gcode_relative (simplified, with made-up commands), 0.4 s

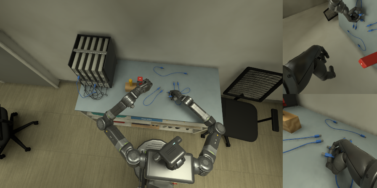R 605 -43 23, -6 42 -90, 99 14 0, 0, tips 17 35 106, 21 56 108, 6 44 67, -10 40 59, -21 39 54. L 582 209 360, 92 11 -37, -12 99 0, 18, tips 17 -24 106, 17 -70 108, 6 -43 74, -10 -40 66, -21 -39 60. Base. Camera 99 184 1354, 35 3 -93, 10 -99 1

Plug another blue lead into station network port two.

T1 G91 G1 X10.2 Y26.7 Z95.5 A10.6 B-0.6 C-0.2 S0.0
T1 M100 (thumb) -0.3 -4.0 2.1
T1 M100 (index) -0.6 2.4 1.6
T1 M100 (middle) 0.0 0.6 -2.8
T1 M100 (ring) 0.1 1.0 -2.3
T1 M100 (little) -0.3 0.9 -1.2
T2 G91 G1 X-0.3 Y0.0 Z0.2 A0.0 B0.0 C0.0 S17.9
